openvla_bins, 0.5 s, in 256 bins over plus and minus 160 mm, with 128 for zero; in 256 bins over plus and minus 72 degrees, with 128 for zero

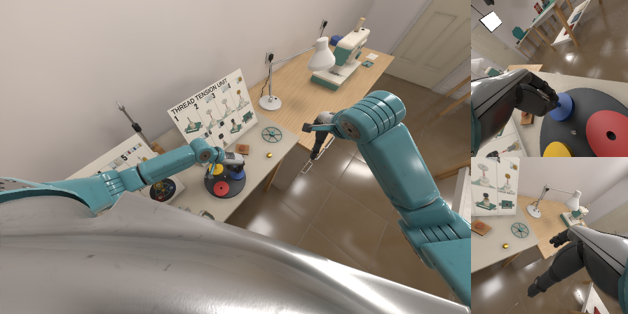R 247 -51 493, 0 54 84, 30 -81 51, 96, tips 15 -12 123, 21 106 124, 4 106 125. L 3 58 701, 8 51 86, -95 29 -9, 0, tips 15 -44 122, 25 -53 125, 6 -51 124. Base. Head 17 58. Camera 1532, 0 -54 -84

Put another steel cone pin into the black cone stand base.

128 128 128 128 128 128 255 128 128 128 128 128 128 128 128 128 128 126 126 128 128 128 9 128 136 129 129 119 128 128 120 129 128 128 128 128 128
